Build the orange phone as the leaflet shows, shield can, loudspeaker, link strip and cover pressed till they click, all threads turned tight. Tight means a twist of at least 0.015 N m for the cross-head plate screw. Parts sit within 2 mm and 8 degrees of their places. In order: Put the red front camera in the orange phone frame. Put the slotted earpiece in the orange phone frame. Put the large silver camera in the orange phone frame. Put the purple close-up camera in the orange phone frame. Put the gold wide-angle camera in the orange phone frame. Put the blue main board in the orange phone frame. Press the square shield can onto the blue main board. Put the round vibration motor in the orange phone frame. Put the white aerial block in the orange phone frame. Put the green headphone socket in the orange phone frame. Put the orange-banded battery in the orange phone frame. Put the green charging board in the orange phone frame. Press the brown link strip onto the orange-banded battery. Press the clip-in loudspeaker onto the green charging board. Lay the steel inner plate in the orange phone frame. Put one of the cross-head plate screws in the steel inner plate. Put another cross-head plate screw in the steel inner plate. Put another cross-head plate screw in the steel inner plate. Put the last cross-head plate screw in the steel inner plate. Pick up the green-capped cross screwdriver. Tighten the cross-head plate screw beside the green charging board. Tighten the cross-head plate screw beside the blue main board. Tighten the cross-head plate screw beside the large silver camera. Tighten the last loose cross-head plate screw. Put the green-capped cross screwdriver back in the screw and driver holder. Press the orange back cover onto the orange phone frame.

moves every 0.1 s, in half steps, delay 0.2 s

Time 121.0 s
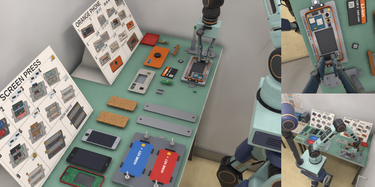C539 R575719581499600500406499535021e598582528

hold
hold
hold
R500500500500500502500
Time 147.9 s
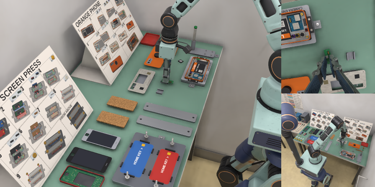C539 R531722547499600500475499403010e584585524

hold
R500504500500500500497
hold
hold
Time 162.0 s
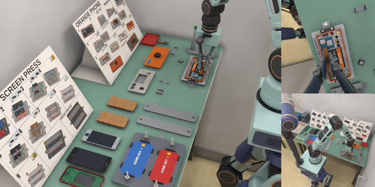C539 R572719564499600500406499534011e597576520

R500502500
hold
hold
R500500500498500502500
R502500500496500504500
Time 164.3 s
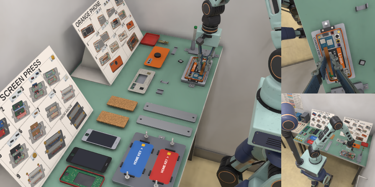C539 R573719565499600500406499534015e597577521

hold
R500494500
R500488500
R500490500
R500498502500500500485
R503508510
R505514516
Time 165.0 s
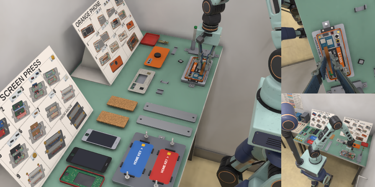C539 R573718565499600500406499534015e597576520

R505512512
R502510504
R500510500
R500514500
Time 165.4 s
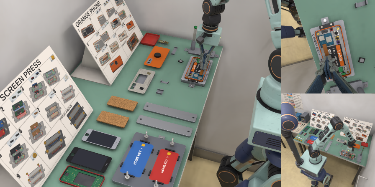C539 R573720567499600500406499534000e597577522

R500518500
R500522500
R500520500
hold
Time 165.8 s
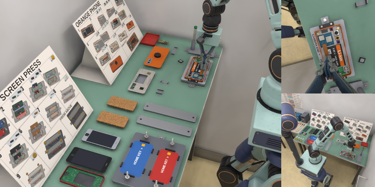C539 R574720567498600500406499534000e597578523

hold
R500502500
R496480504500504500523
R474458522500518500500
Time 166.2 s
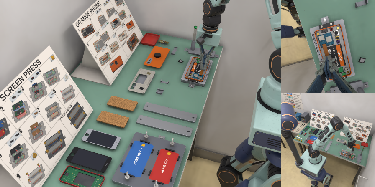C539 R574720567498600500406498534000e597578523

R450448542500534500500
R428466562500542498500
R417488571500546498500
R424508563500542500500
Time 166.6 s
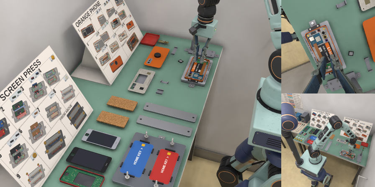C539 R566712574498600500414499550022e595576520

R439518551502534500500
R467524529502522500500
R489524509502510500500e493518513
R500516502502504502500
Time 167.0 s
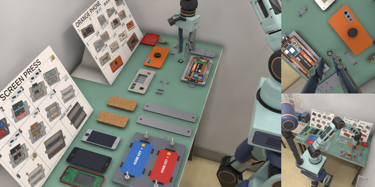C539 R551714586500600499431500573029e584586526

hold
hold
hold
R498506498
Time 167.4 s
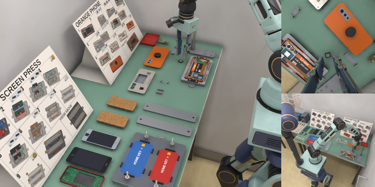C539 R551717587499600500434499575029e583589528

R498514496
R498522496
R498526498
R498522500
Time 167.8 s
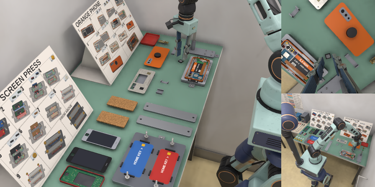C539 R551719586499600500434499575029e582589528

R500514502
R500512500
R500512500
R500508500
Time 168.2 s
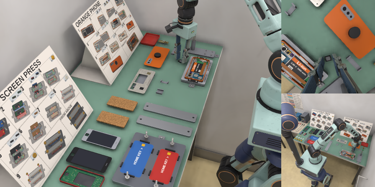C539 R551723586499600500434499575029e581592530

hold
hold
R500502500500500500490
R500502500500500500490
R500502502500500500490
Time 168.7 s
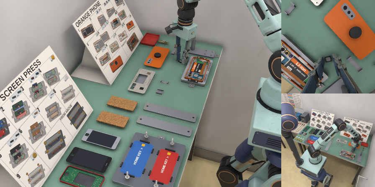C539 R551724586499600500434499575029e581592530

R500500502502500500494
hold
hold
hold
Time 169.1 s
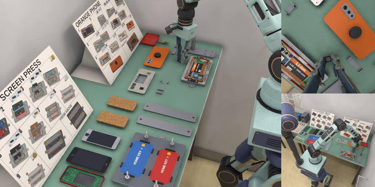C539 R551724586499600500434499575020e581592530

hold
R500486500500498500500
R506472499500494500500
R527466492498480500500
R549468486498466500500
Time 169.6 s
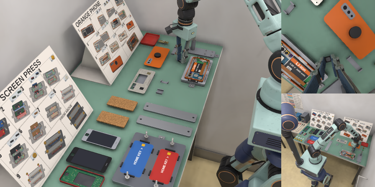C539 R551723586499600501433499574019e581592529

R568478484500458500500
R574488482500456498500
R564500484498460498500
R547508488498464500500
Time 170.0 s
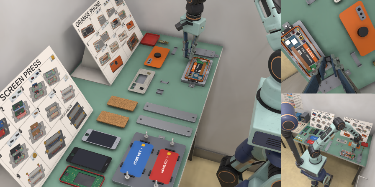C539 R560716584498600501418498557019e589584527

R527514494498478500500
R508516499
R500512500500500498500
hold
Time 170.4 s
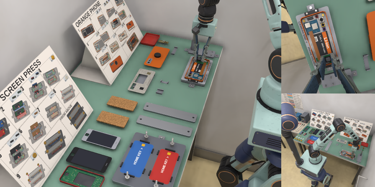C539 R571717581498600500406498535019e597582527

hold
R500500500500500498500
R500500500500500496500
hold
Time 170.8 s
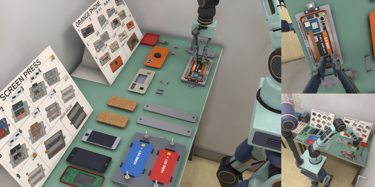C539 R571719581499600500406499534019e596583528

hold
hold
hold
R500502500
hold
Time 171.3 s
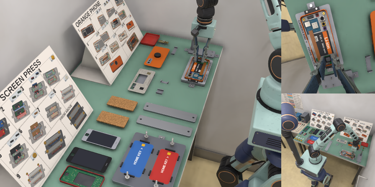C539 R571719581501600500406501534019e595583528

R500500500500500500510
R500500500500500500504
hold
hold
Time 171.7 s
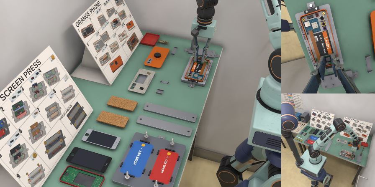C539 R571719581501600500406501534023e594583528

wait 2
R500494500
R500488500
R500490500
R500498500500500500477
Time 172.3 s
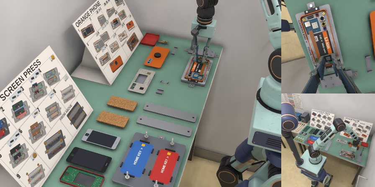C539 R571718581501600500406501534023e595583528

R500508500
R502514500
R502516502
R502512500
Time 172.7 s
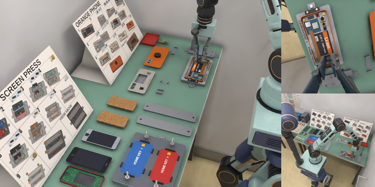C539 R571719581501600500406501534011e595582527

R500510500
R500514500
R500518500
R500522500
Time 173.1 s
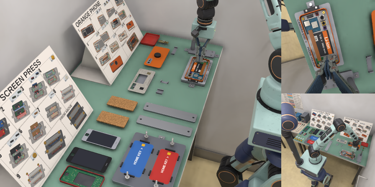C539 R571720581501600501406501534000e594583528

hold
hold
R500502500
R496480498500500500540
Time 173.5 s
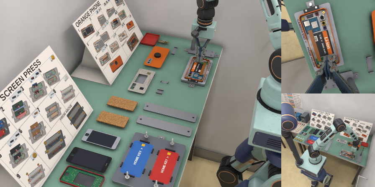C539 R571720581501600501406501534000e594584529

R473446486500500500540
R445426469500500500540e496464455
R412436454500500500540
R392458446500500500540
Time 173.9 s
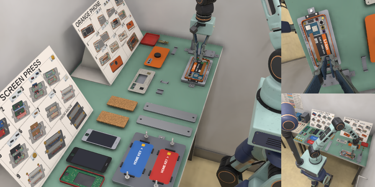C539 R567713579501600501406500534017e594581525

R385478442500500502540
R383488439498500502533
R383496439
R383504441500498500500
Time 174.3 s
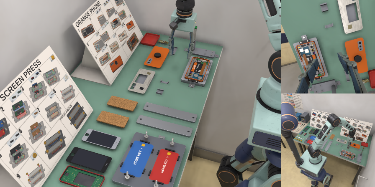C539 R543704567500600501406500534073e588577516

R383514439500498502500
R389524442
R410536454
R435544468
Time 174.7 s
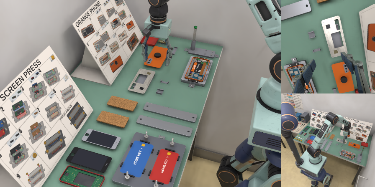C539 R518706554500600500406500534085e574581511

R465540483
R488530495
R500514500
R502504502
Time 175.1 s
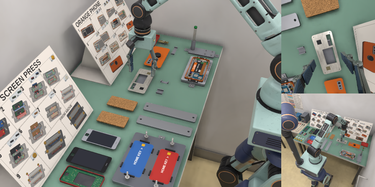C539 R505714548500600499406501534085e564589510

hold
R500500500
R500502498
R501508494
R503516490
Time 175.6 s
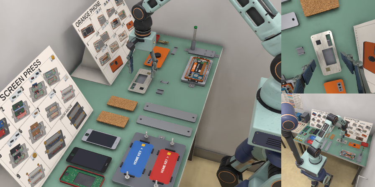C539 R505716548500600499406500534085e563590511

R503524492e497508506
R500526498e495512510
R500522500500498500500e493512507
R500516500
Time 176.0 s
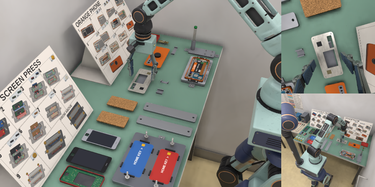C539 R506719546500600499406500534085e563591511

R500510500
R500508502
hold
hold
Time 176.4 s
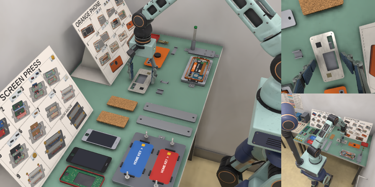C539 R506723546500600499406500533085e561593512

hold
R500500498500500500485
hold
R500500500
hold
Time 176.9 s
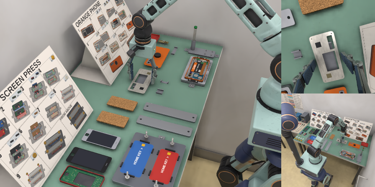C539 R506723546500600499406500533085e561593513

hold
hold
R500500500500500500495
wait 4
R500484500
R506466501
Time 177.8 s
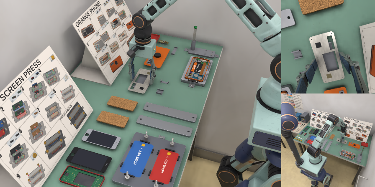C539 R506723546500600499406500533073e561593513

R529450509
R559444519500502500500
R586452530
R601466533
